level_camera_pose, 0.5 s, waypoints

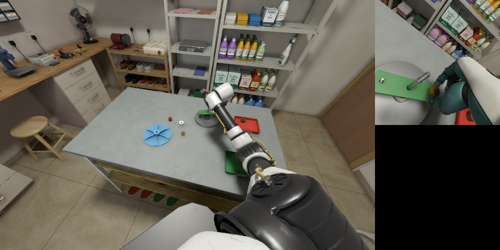R 187 540 644, -1 100 0, 25 0 97, 7, tips 14 31 124, 16 62 125, 6 44 68, -10 40 61, -21 39 55. Base. Head -33 45. Camera 1460, 1 73 69, 100 -1 0
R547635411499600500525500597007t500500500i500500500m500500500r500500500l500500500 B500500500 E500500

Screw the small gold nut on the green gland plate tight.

R546635411501600500594499533000t502518495i502483494m500500496r500501496l500501497
